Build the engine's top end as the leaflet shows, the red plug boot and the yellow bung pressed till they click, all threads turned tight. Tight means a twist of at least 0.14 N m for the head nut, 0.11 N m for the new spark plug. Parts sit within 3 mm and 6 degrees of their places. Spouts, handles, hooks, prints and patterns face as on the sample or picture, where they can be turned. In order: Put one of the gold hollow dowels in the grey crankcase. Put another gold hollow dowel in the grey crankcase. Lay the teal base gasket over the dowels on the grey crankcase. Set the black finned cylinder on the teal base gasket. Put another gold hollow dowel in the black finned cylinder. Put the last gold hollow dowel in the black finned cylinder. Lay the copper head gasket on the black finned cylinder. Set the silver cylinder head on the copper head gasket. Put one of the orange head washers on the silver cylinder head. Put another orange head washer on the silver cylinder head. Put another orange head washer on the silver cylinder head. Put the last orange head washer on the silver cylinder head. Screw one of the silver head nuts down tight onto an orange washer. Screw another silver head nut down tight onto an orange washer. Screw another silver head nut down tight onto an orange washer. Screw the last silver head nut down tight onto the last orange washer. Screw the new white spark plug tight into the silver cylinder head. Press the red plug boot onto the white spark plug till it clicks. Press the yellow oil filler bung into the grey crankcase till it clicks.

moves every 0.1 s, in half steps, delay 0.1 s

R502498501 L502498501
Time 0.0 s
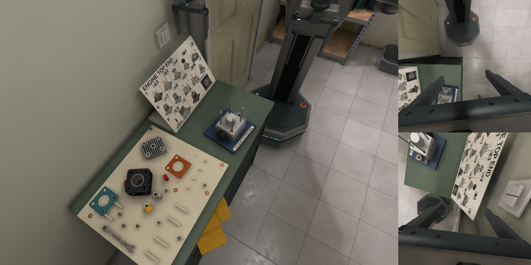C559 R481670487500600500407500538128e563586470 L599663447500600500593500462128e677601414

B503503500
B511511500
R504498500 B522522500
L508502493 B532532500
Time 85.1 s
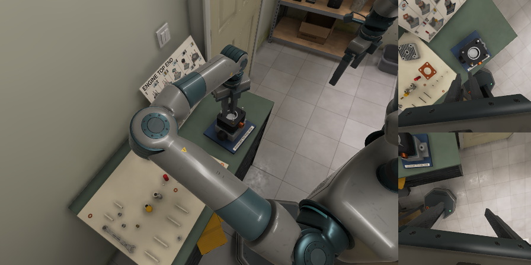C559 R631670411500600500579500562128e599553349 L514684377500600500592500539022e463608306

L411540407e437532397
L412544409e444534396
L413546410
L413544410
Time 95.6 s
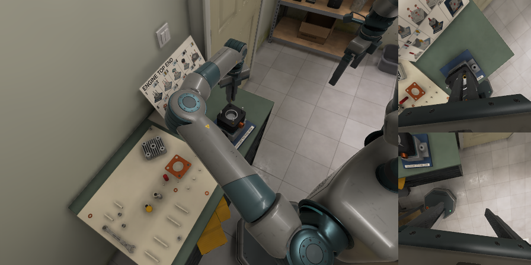C559 R631670411500600500579500562128e599553349 L523702411500600500592500539010e483622337

L501500498
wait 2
L499514497
L499530497
L499544497
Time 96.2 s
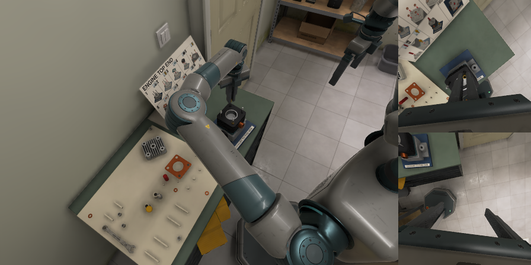C559 R631670411500600500579500562128e599553349 L523702412500600500592500539010e483623337

L501548498
L501542498
L502534496
L501532498
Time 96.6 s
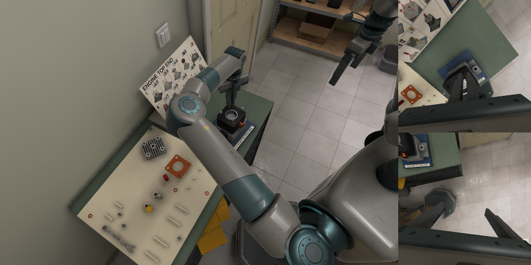C559 R631669411500600500579500562128e599553349 L523710412500600500592500539010e482628338

L501532498
L501524498
hold
L501506498
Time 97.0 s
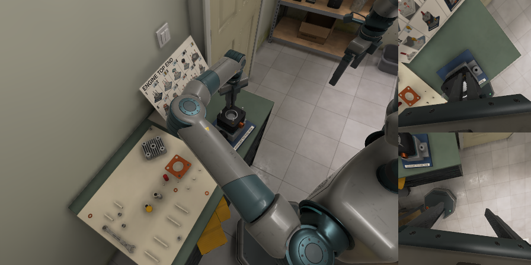C559 R631670411500600500579500562128e598553349 L523713412500600500592500539010e482629339

L501500498
L501498498
hold
hold
L501498498500502500512
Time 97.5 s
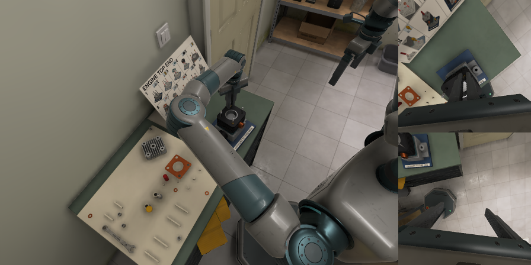C559 R631670411500600500579500562128e598553349 L523713412500600500592500539010e482629338

hold
hold
hold
hold
hold
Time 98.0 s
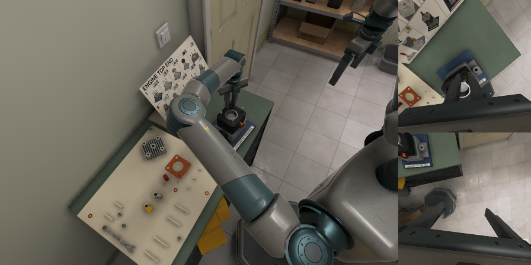C559 R631670411500600500579500562128e599553349 L523713412500600500592500538022e482629338

L500482496500500500540
L498462495500498500540
L490426493500498500540e498454484
L478402486500496500540e493444477
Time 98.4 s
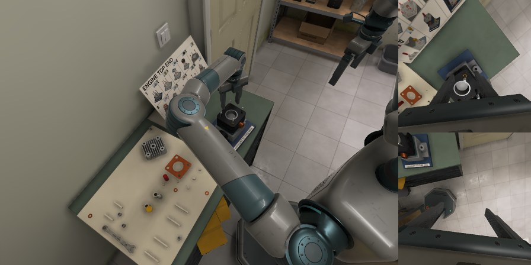C559 R631670411500600500579500562128e599553349 L523709411500600500592500539076e482628338

L451398473500492500517
L427416458500486500500
L406450442499480497500
L395480431499478497500
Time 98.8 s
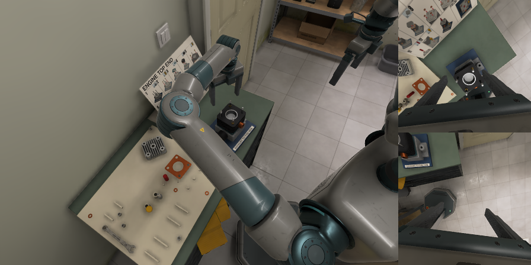C559 R631670411500600500579500562128e599553349 L514693407500600500590500544108e478618332

L397510418497478497500
L404528411498478499500
L414542404498478499500
L422548401498478499500e437520408
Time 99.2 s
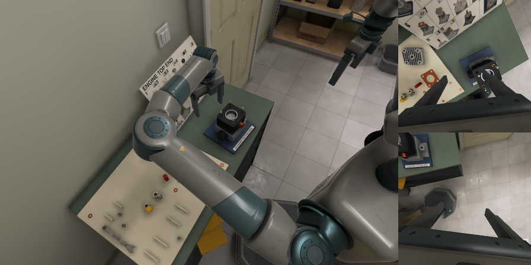C559 R631670411500600500579500562128e599553349 L496695393502600500583499556108e465618317

L427554399496478498500e443524408
L432558399496478498500e448528411
L435562400496478498500e451534410
L436564399496480498500e454536407
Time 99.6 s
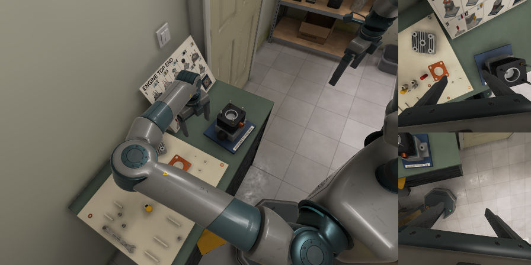C559 R631669411500600500579500562128e599553349 L481706373503600499573499568108e452623295

L439562402498480499500e461536408
L441562403498482499500e466536410
L446560412498482499500
L452562421498484499500
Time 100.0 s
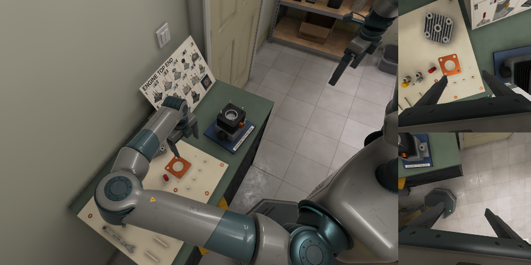C559 R631669411500600500579500562128e599553349 L471716359504600498566499575108e447628282

L462562434498486499500
L470562449498490499500
L481556469
L493546486
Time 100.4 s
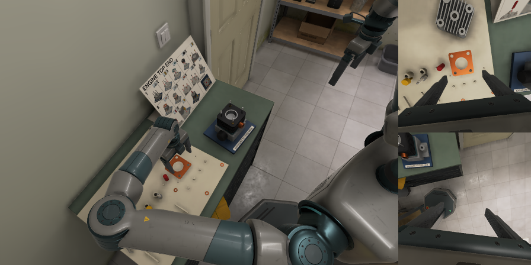C559 R631669411500600500579500562128e599553349 L464728348505600498560499580108e443634270

L500528496
hold
hold
hold
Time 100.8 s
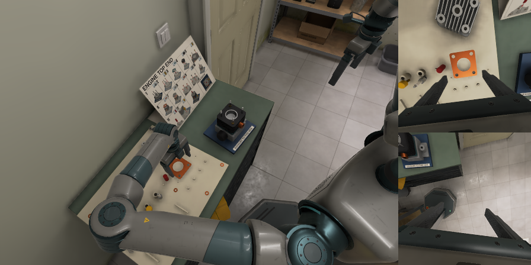C559 R631669411500600500579500562128e599553349 L464733346505600497560499580108e443638270

hold
hold
L504498502
L505498502
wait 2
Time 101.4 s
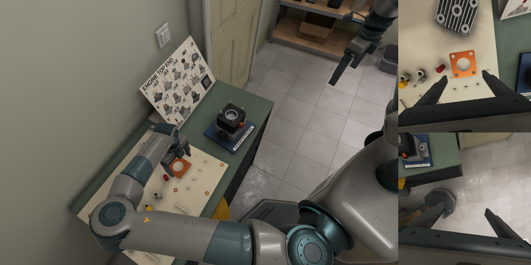C559 R631669411500600500579500562128e599553349 L464733347505600497560499580108e443638270

hold
L503508499
L502520501
L502538501
L502550501e501524518
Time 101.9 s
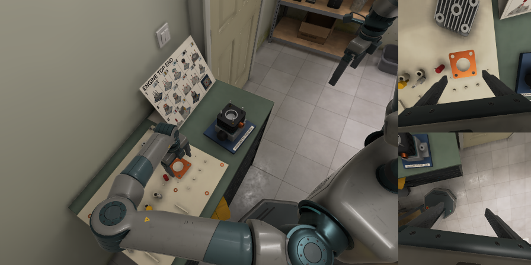C559 R631669411500600500579500562128e599553349 L464734347505600497560499580108e443639270

L503552499e501522513
L503546499
L503532499
L503520499
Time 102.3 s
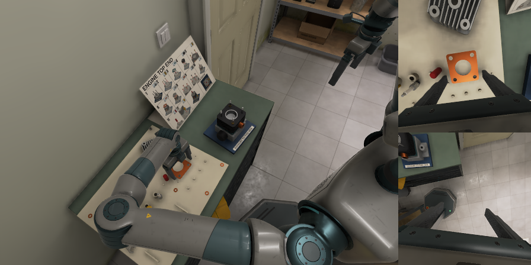C559 R631670411500600500579500562128e598554349 L464743347505600497560499580108e443642272

L503510499
hold
hold
hold
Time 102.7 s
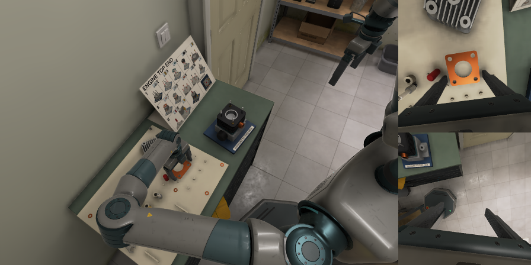C559 R631669411500600500579500562128e598554349 L464746347505600497560499580108e443644273

hold
hold
hold
L503498499500500500496
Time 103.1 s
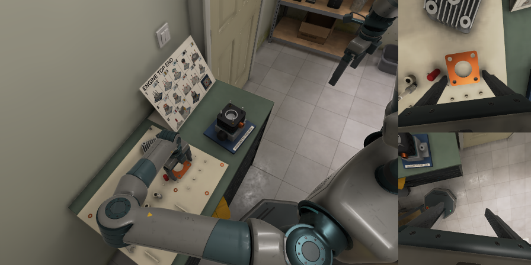C559 R631669411500600500579500562128e598554349 L464746347505600497560499580108e443644273

hold
L503498499500500500496
hold
L503498499502500501496
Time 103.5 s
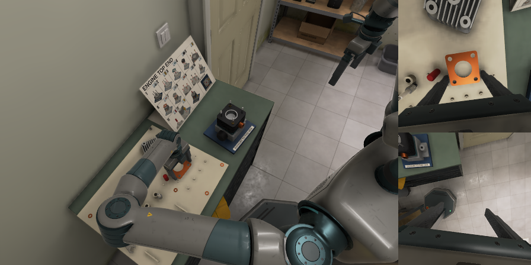C559 R631669411500600500579500562128e598554349 L464746347505600497560500580100e443644273

hold
L502498501500500500496
hold
L502498501500500500496
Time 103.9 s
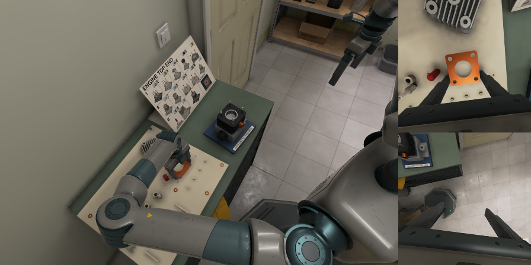C559 R631669411500600500579500562128e598554349 L464746347505600498560499580092e443644273

hold
L503498499
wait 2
L503494499500500500508
L503488499
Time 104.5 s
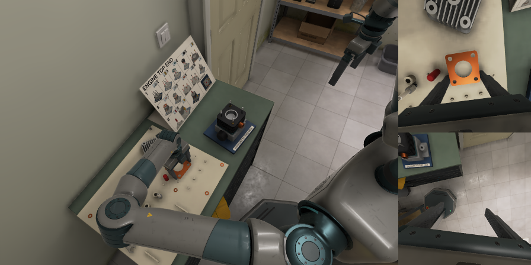C559 R631669411500600500579500562128e598554349 L464746347505600497560499580092e443644273

L503474499
L504462500
L508442501500502500500
L515426507500508500500
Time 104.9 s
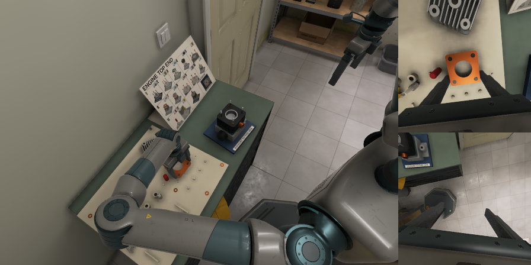C559 R631669411500600500579500562128e598554349 L464742347505600497560499580092e443642272

L531412514502520501500
L549410522502532501500e509452524
L564414529502542501500e512450536
L569422531502544501500
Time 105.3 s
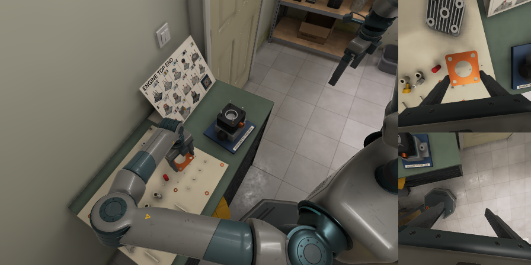C559 R631669411500600500579500562128e598554349 L469727350504600498570498572092e443636272

L569430531502544501500
L569434531502544501500
L567438531503546499500
L567442532503546499500
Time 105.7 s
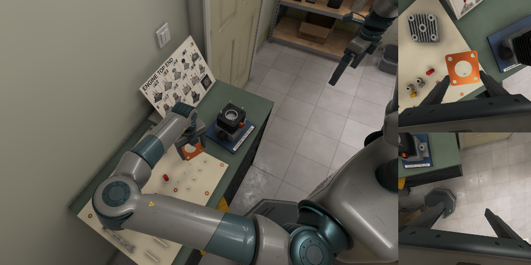C559 R631669411500600500579500562128e598554349 L481715355503600498586498550092e446628280

L565446536503546499500
L563450540502544501500e525470557
L561454541502544501500e527472561
L558458542502544501500
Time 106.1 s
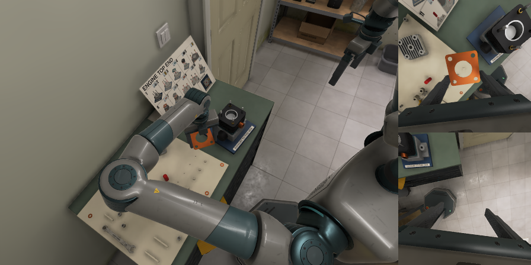C559 R631669411500600500579500562128e598553349 L492706362502600499597498524092e450623288

L556462545502544501500
L553466548502546501500
L552470550502546501500
L549474553502546501500
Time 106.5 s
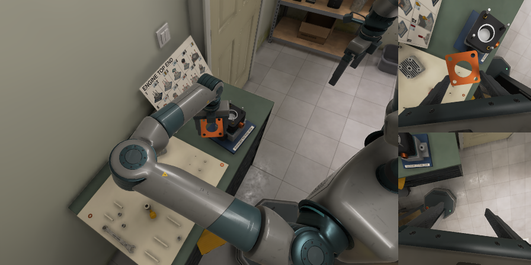C559 R631669411500600500579500562128e599553349 L501700370501600499600498497092e455619299

L548480555502544501500
L546482558502544501500
L543486559502544501500
L543488559502546501500e542502563
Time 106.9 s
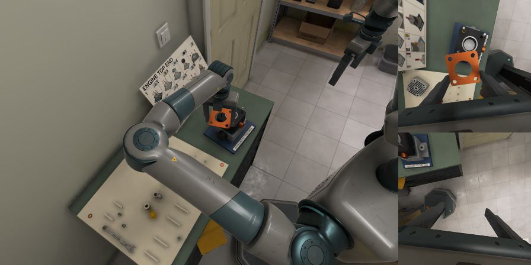C559 R631669411500600500579500562128e599553349 L510696380501600499595499470092e461619310

L543492559502546501500e543504561
L542498557502544501500
L537508550502538501500
L528520539502530501500
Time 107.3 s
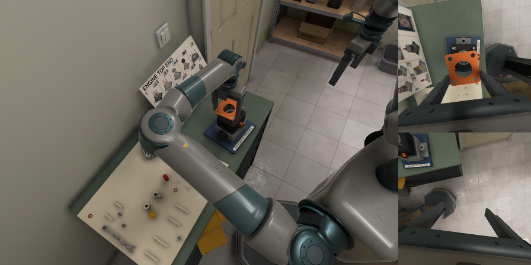C559 R631670411500600500579500562128e599553349 L518696392500600499582499443092e469620323

L518526523502518501500
L508528510
hold
hold
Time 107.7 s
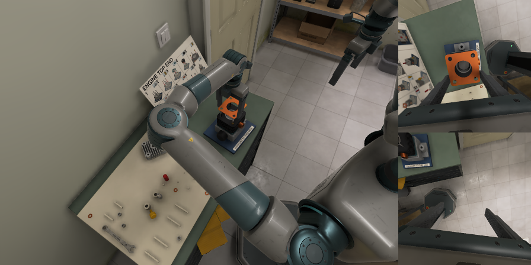C559 R631670411500600500579500562128e599553349 L520700395500600499577500436092e472623326

L500500496
hold
hold
L501498498
hold
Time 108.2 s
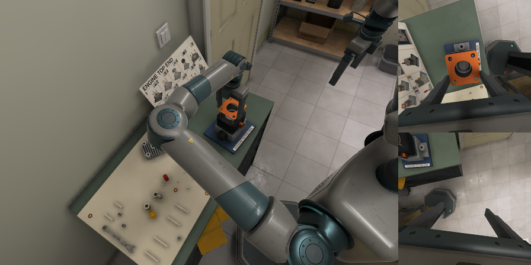C559 R631670411500600500579500562128e599553349 L520701395500600500577500436092e471623326

L499498497
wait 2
L500502496
L500506496
hold
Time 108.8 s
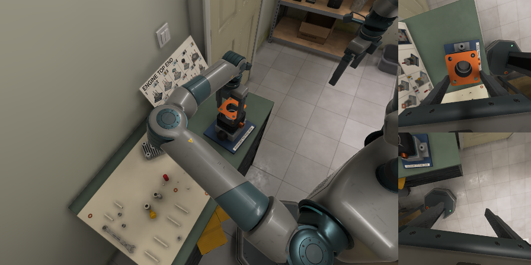C559 R631670411500600500579500562128e599553349 L519701395500600500577500436092e471624326

hold
hold
L501504498
L501508498
L501512498
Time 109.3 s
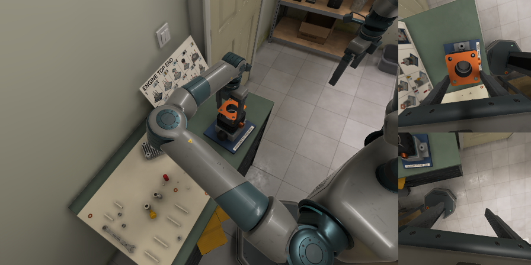C559 R631670411500600500579500562128e599553349 L519703395500600500577500436092e471624326

L503514499
L503520499
L501524498
L501528498
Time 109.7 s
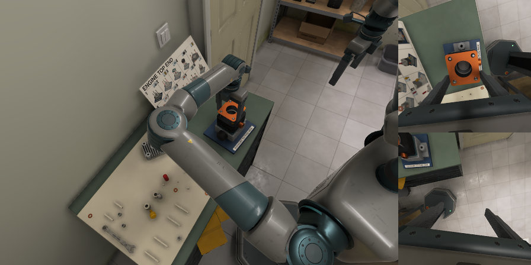C559 R631670411500600500579500562128e599553349 L520706395500600499577500436092e471627327

L499528497
L502522496
hold
L501500498
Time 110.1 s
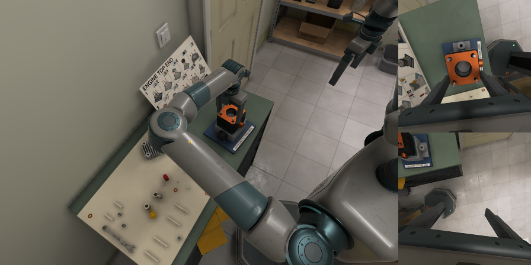C559 R631670411500600500579500562128e599553349 L519711395500600499577500436092e470629327

hold
hold
L501500498
L501504498
L501506498
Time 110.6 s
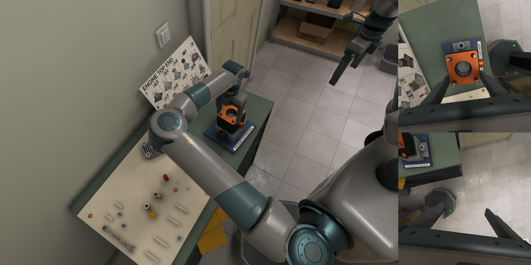C559 R631670411500600500579500562128e599553349 L519711395500600500577500436092e470629327

L501508498
L501508498
L501508498
hold
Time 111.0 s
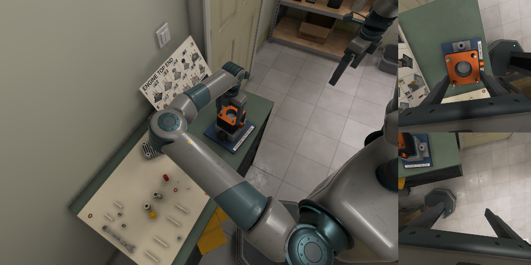C559 R631670411500600500579500562128e599553349 L519713395500600500577500436092e470630327

L502502496499502502500
hold
hold
L502502496500500500514
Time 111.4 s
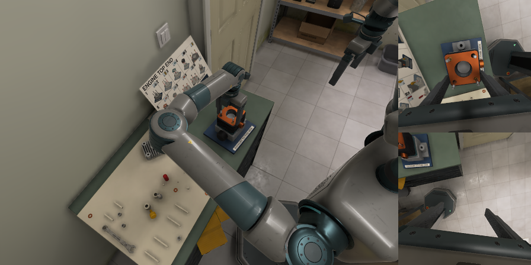C559 R631670411500600500579500562128e599553349 L519713395499600499577500436092e470630328

hold
L502502496
hold
hold
hold
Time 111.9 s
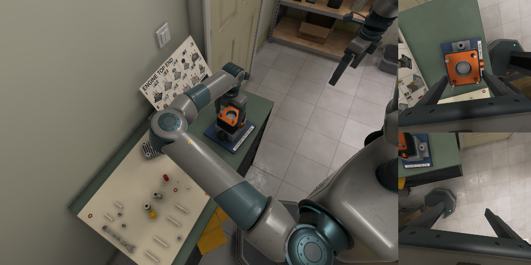C559 R631670411500600500579500562128e599553349 L520713395499600499577500436106e470631328

L498484495502500501514
L493472490502498501500
L476466471500490500500
L457472450500482500500e465478451
L436488427500472500500e446484425
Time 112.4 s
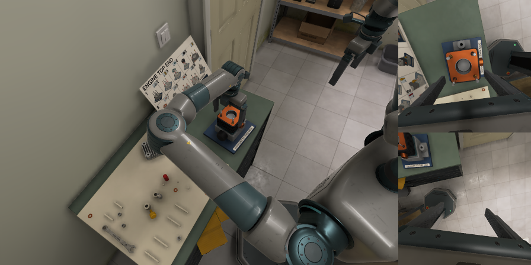C559 R631670411500600500579500562128e599553349 L517709392499600500579501438120e467628323

L420502415500466500500e438494410
L406518416500462500500e437508406
L396522429500460500500e442514406
L389526445500458500500e449522413
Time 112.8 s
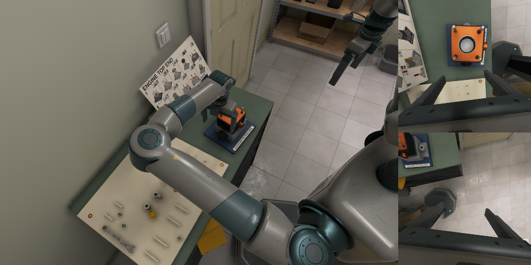C559 R631670411500600500579500562128e599553349 L505710380499600500588501453120e459627311

L384526461500458500500e458526424
L379526476500458500500e468526439
L375528485500458500500e476526452
L375528494500456500500e483526466
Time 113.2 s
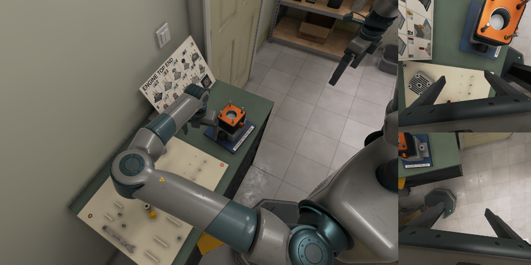C559 R631669411500600500579500562128e599553349 L485714372500600500597500477120e451630296

L375526500500456500500e487522475
L375524505499458502500
L376524507501458503500
L380526509501460503500
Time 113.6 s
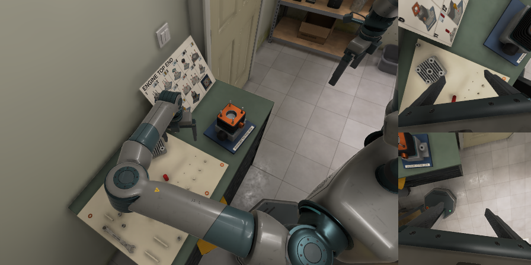C559 R631669411500600500579500562128e599553349 L459720372501600500600499506120e448635290

L381528510501460503500
L390528510501464503500
L402532508500466500500
L420538508502472501500
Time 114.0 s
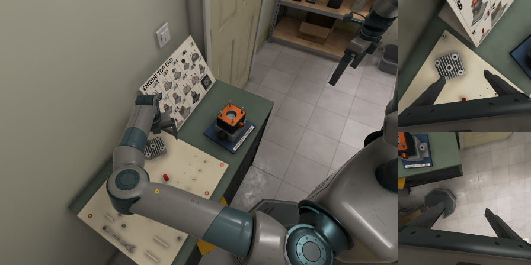C559 R631669411500600500579500562128e599553349 L441725374500600500596500527120e447639291

L438544507501478503500
L464544506501488503500
L486540502
L498524499
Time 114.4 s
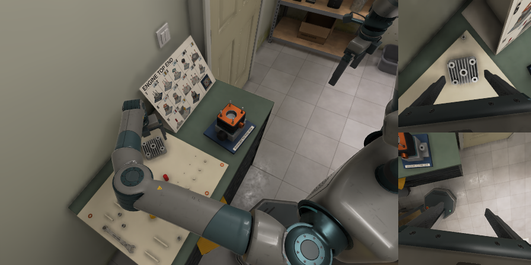C559 R631669411500600500579500562128e599553349 L428733375501600500591499541120e448646295

L503510499
hold
hold
hold
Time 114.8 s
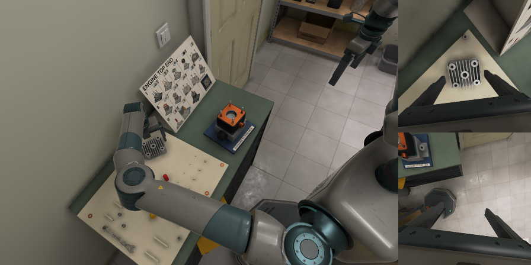C559 R631669411500600500579500562128e599553349 L428736375500600500591500541120e448647295

hold
L504496500
hold
L504496500
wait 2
L503512499
L503526499
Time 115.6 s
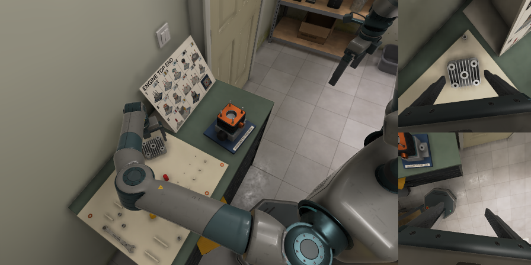C559 R631669411500600500579500562128e599553349 L428736375500600500591500541120e448647295

L501542498
L501544498
L503540499
L503526499
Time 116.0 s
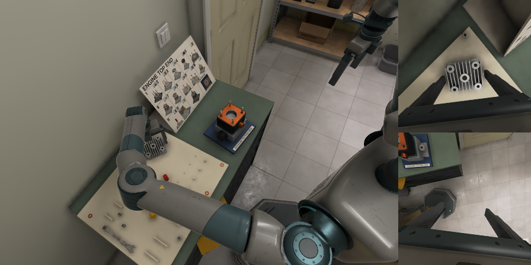C559 R631669411500600500579500562128e599553349 L428743375500600500591500541120e449651296

L504514500
L503504499
hold
hold
